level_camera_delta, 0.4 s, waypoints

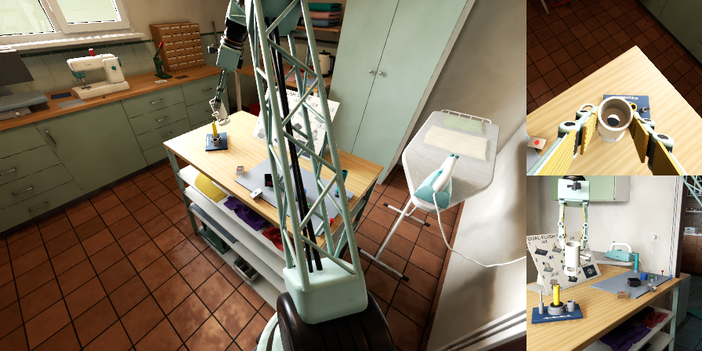R -211 376 1013, -35 94 2, -5 -4 100, 56. Camera 642, 0 64 77, 100 0 0

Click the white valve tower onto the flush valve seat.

R458517564491466528490
